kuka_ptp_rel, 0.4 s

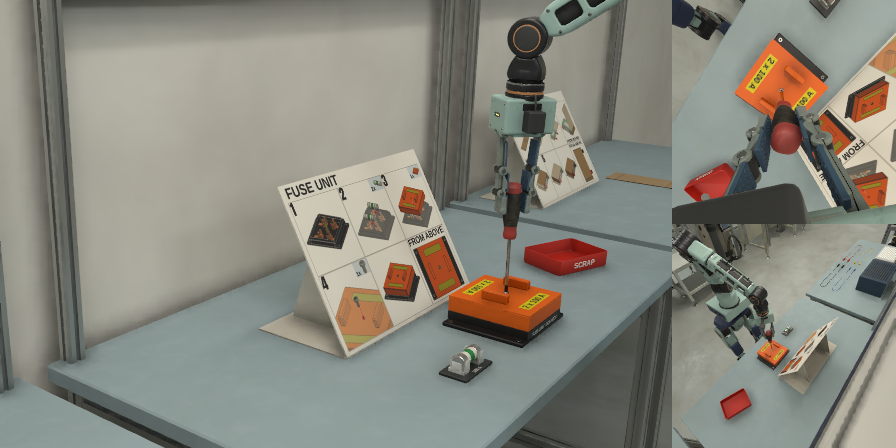R joints 56 26 57 113 -26 54 -130, 455 -68 228, 2 1 -100, 59 81 2, 32. Torso joints 443. Base. Camera -148 1289 610, 56 -78 -29, -81 -59 2

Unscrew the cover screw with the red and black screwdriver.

PTP_REL {A1 1.20, A2 1.35, A3 2.02, A4 -0.36, A5 -1.64, A6 1.02, A7 -8.83}
GRIP(0.0)
